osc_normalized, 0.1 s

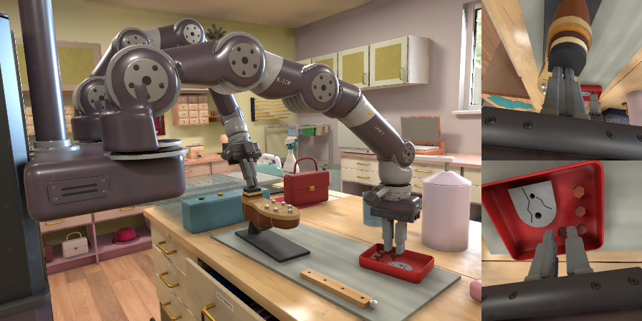R 601 -279 852, 1 0 -100, -20 98 0, 16. L 446 76 975, -5 -50 -86, 100 -8 -1, 2. Base. Camera -96 -712 1178, 53 83 -14, 84 -54 -5

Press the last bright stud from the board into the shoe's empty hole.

[-0.107, -0.048, 0.026, -0.011, 0.009, 0.042, 0.49, -0.066, 0.091, 0.042, 0.072, -0.002, 0.002, 0.10, 0.000, 0.000, 0.000]
